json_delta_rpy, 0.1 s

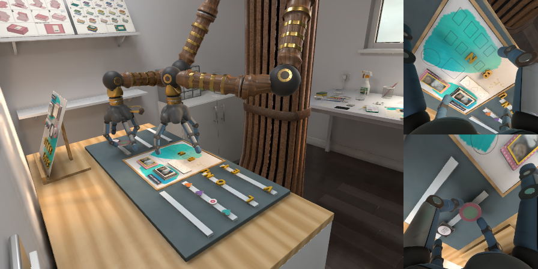R 695 -233 68, 0 0 -100, 100 0 0, 52, tips 0 -36 179, 134 0 167, 0 36 179, -134 0 167. L 543 7 81, 0 0 -100, -100 0 0, 169, tips 0 92 179, 146 0 157, 0 -97 179, -146 0 158. Base. Camera 1046 874 505, -55 -75 -36, -79 60 -6

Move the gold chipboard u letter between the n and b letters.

{"right": {"position": {"x": -3.5, "y": 4.5, "z": 1.0}, "grip": 0.19}, "left": {"position": {"x": 0.0, "y": 8.0, "z": 0.3}, "grip": 0.80, "thumb": {"thumb_x": 0.0, "thumb_y": -2.1, "thumb_z": -0.5}, "middle": {"middle_x": 0.0, "middle_y": 3.3, "middle_z": 0.0}}}
